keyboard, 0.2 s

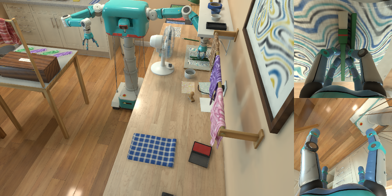R -534 986 1767, 0 100 -1, 98 0 -22, 126, tips 0 -73 123, 72 0 123, 0 72 123, -72 0 123. L 494 1063 1669, 0 100 -1, 54 0 -84, 20, tips 0 17 123, 17 0 123, 0 -17 123, -17 0 122. Base. Camera 2011, 0 69 73, 100 1 0

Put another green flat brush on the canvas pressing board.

L> z3
